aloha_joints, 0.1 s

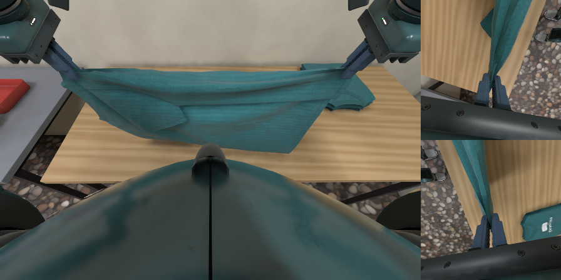R joints 131 67 -114 115 -79 88 -45, 425 -308 1198, 20 0 -98, 98 0 20, 6. L joints 129 68 -111 115 100 -89 -45, 423 311 1198, 21 0 -98, -98 0 -21, 7. Torso joints 503. Base. Head 0 57. Camera 99 0 1417, 54 0 -84, 0 -100 0
[2.248, 1.190, -1.946, 2.008, 1.751, -1.553, -0.789, 0.07, 2.279, 1.167, -1.988, 2.003, -1.379, 1.538, -0.782, 0.06, 0.503, 0.000, 0.000, 0.000, 0.000, 1.001]

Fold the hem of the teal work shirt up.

[2.302, 1.219, -1.908, 2.045, 1.779, -1.608, -0.772, 0.07, 2.346, 1.196, -1.964, 2.042, -1.349, 1.591, -0.765, 0.07, 0.503, 0.000, 0.000, 0.000, 0.001, 0.998]
